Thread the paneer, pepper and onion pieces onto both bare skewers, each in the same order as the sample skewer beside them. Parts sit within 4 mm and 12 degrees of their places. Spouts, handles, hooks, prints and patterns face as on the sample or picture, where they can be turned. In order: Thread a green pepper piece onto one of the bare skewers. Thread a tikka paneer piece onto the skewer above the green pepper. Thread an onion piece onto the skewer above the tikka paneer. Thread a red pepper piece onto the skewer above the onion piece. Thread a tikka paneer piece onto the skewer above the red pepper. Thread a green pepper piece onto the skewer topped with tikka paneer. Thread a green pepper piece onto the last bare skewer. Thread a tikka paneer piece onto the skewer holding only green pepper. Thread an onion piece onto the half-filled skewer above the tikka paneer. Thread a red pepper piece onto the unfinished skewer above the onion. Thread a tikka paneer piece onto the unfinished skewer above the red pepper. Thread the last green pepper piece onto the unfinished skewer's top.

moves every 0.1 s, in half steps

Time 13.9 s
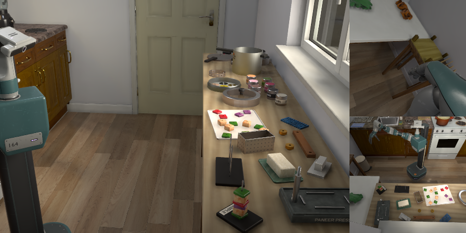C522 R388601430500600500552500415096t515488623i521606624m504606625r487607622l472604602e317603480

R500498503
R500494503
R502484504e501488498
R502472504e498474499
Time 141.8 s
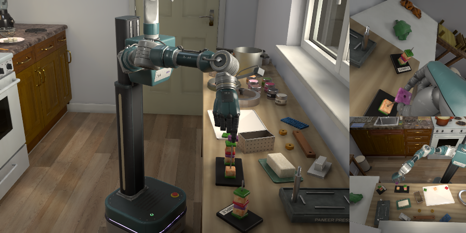C522 R544621507510599499489500401014t515525625i515565625m507545563r490543556l478542551e478579586

R498514506
R497518503
R499514504
R499510504
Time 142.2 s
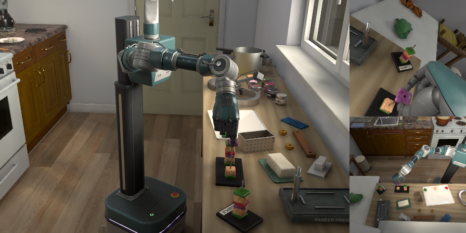C522 R544625507510599499489500401014t515525625i515565625m507545563r490543556l478542551e477580586

R499508504
R499508504
R499506504
R499506504
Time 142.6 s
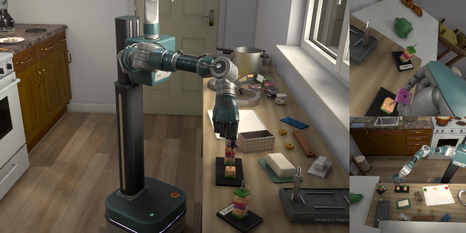C522 R544626507510599499489500401014t515525625i515565625m507545563r490543556l478542551e476581585

R499508504
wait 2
Rt500507498i501493498
R499504504t500502499i500497499
R497502503t500499500i500501500
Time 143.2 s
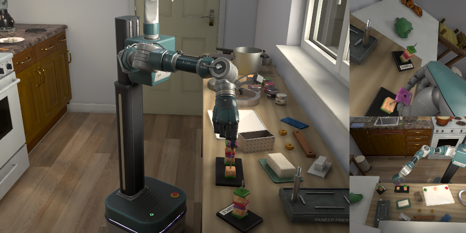C522 R544627507510599499489500401015t515525624i515566625m507545563r490543556l478542551e476581585

R497498503t500499500i500501500
R499490504t500498500i500502500
R499482504t500498500i500502500
R499480504t500498500i500502500
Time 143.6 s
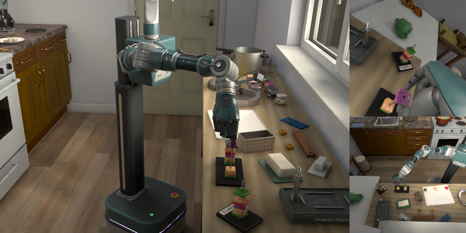C522 R544625507510599499489500401019t515522624i515568625m507545563r490543556l478542551e477581586

R499482504t500499500i500503500m500499502r500499502l500499501
R499488504t500501500i500502500m500499506r500498504l500498503
Rm500500507r500497505l501498506
Rm500500506r500499506l500499504
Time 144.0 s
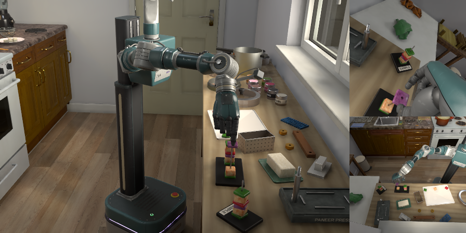C522 R544623507510599499489500401019t515523624i515571625m507544569r490541561l478540555e477580586

Rm500500505r500500504l500500502
Rt500503500i500497500m500500505r500500505l501499504
Rt500508500i500492500l501499503
R498500506t500501500i500498500
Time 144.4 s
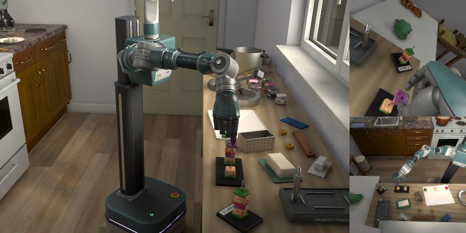C522 R544623507510599499489500401012t515528624i515566625m507544574r490540566l479539559e477580586

Rt501506499i501494499m500500499r500500499l500500499
Rt500503500i500496500m499500500r500500499l500500501
Rr500499500l500500501
Rt500502500i500497500r500500501
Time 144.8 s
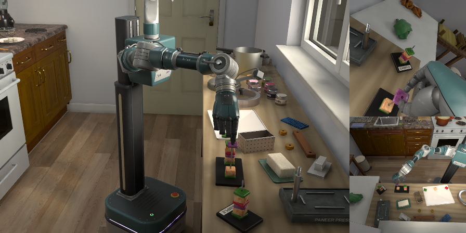C522 R544623507510599499489500401007t515531624i515562625m506544574r490540566l478539560e477580586

Rt500501500
Rt500505499i501494499m500500499r500500499l501500499
Rt499500500i500501500m501500500r500500499
R499502504t500503499i500497499m500500499l500500499
R499506504t500500501i500502501m500500501r500500501l500500501
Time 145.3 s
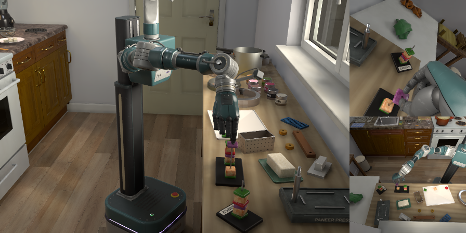C522 R544624507510599499489500401003t515533624i516559625m506544574r490540565l479539559e477580586

R499510504t500501500i500499500m500499500r500500501l500501500
R499514504t500502499i500498499m500500498r500501498l500501498
R497528503t500499501i499502501m500501500r499500500l501500500
R497540503i499504501m500500501r500500501l500499501
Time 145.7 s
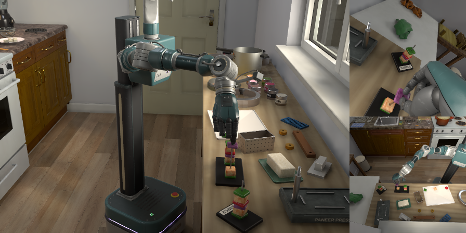C522 R544625507511599498489500401000t515535623i516556624m506544573r490540565l479540558e476581585

R497550503t500498501i499503501m500500501r500500501e501514496
R497554503t500499500m500500499r500500499l500500499
R497554503i500502501
R497556503
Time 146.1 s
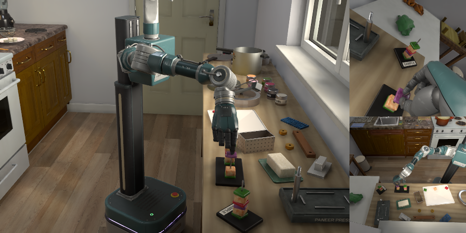C522 R544634507511599498489500401000t515536624i516556624m506544573r490540565l479539559e476584584

R497552503
R499546504
R499536504
R499528504
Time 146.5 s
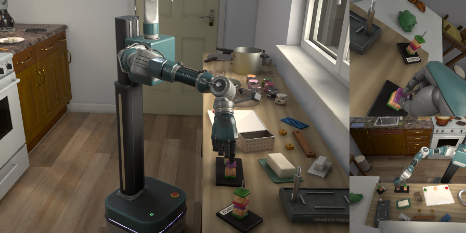C522 R544642507511599498489500401000t515536624i517556624m506544573r490540565l479539558e475587584

R499522504
R497518503
hold
R499512504
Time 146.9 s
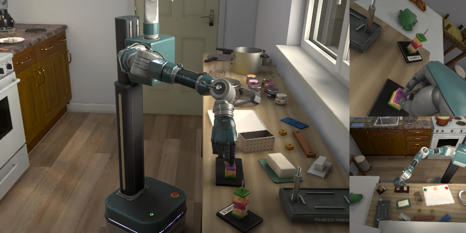C522 R544643507511599499489500401000t515535624i517556624m506544573r490540565l479539558e475588583

hold
hold
R499502504t500499501i499503501
R499494504t500494501i499507501
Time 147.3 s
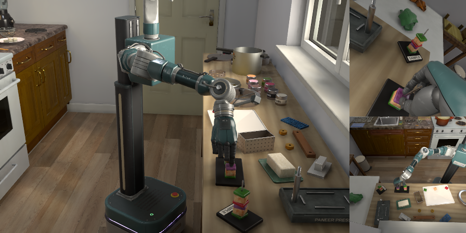C522 R544643507510599499489500401000t515535624i516557625m506544573r490540565l479539558e475588583

R499472504t500486501i499515501m500500501r500500501l500500501
R498446506t500482500i499519500
R497418507i499515500
R499404514
